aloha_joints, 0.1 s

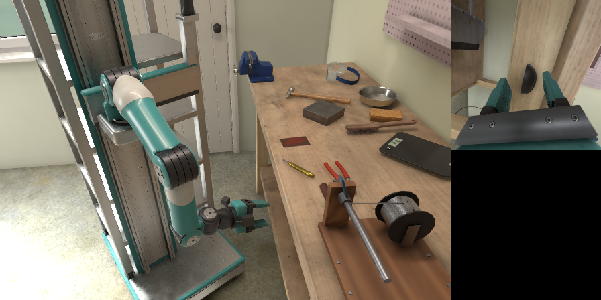R joints 2 102 90 -81 -16 -28, 605 140 49, 27 94 -21, -27 28 92, 56. Torso joints 764. Camera 1165 -359 804, -69 46 -56, 58 81 -6
[0.037, 1.774, 1.568, -1.405, -0.275, -0.493, 0.60, 0.764]

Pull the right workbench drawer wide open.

[0.030, 1.784, 1.512, -1.402, -0.350, -0.221, 0.60, 0.764]
